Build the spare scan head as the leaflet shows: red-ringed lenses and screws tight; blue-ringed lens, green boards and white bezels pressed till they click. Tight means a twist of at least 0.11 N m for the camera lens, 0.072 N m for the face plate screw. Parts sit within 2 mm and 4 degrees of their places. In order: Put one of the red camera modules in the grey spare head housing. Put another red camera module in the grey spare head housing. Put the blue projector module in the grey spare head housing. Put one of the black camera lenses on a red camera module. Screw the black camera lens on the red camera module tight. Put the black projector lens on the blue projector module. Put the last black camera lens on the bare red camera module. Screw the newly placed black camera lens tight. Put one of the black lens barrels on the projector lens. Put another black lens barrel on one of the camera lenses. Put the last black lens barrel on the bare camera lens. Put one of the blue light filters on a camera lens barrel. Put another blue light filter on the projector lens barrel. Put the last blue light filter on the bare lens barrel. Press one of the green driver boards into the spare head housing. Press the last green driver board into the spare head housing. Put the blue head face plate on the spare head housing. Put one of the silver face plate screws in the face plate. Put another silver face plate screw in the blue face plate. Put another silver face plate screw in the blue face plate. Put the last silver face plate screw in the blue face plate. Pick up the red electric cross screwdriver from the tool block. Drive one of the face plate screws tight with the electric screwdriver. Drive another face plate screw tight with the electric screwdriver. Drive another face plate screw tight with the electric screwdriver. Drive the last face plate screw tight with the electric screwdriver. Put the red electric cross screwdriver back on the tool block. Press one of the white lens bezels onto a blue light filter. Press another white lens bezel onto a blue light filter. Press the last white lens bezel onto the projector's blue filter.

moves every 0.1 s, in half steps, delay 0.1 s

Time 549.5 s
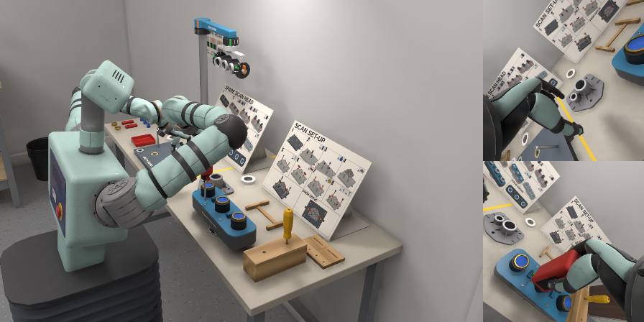C527 R471670590500600497587501550036t512514605i516562605m503563606e493618517 L446696645499600500409500458040t513497605i513425605m506463562e354644658

R502496496
R502500496
R499502496
R499504496
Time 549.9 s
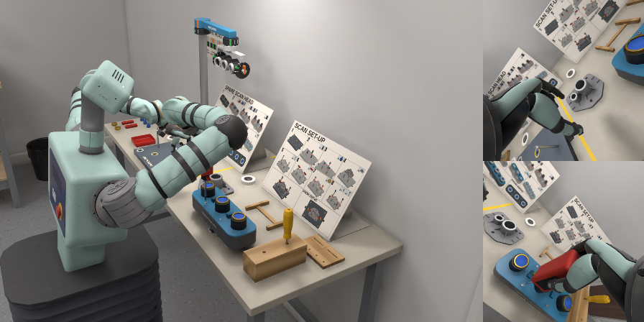C527 R472671590500600497587502550036t512514605i516562605m503563606e493618517 L446696645499600500409500458040t513497605i513425605m506463562e354644658

R500504497
R499502499
Rt500525494i501485497m501491497
R499498496
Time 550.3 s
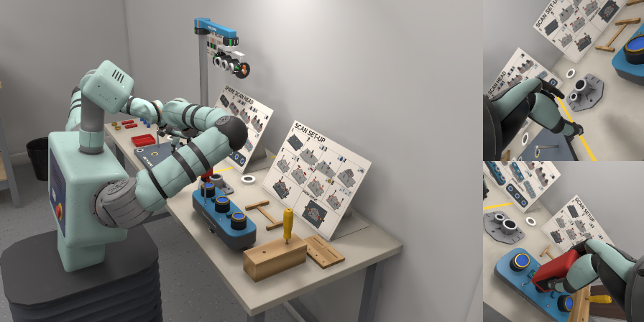C527 R471672590500600497587502550036t512514605i516562605m503563606e493619517 L446696645499600500409500458040t513497605i513425605m506463562e354644658

hold
hold
hold
R500500497t503530491i500482495m500488496
